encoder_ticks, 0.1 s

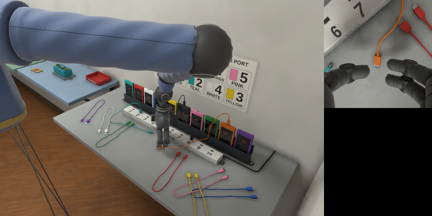R joints 87 49 -120 108 -59 -9 -89, 643 -308 903, -3 4 -100, -56 -83 -1, 28, tips 0 -26 159, 15 24 160, -15 24 160. Torso joints 914. Base. Camera 39 -950 1661, 58 61 -54, 73 -69 1
3040,2600,683,3276,1377,1948,1034,28,0,-26,159,15,24,160,-15,24,160,914,0,0,2048

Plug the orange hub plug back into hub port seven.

3019,2584,678,3252,1388,1923,1027,30,0,-27,159,15,26,160,-15,26,160,914,0,0,2048
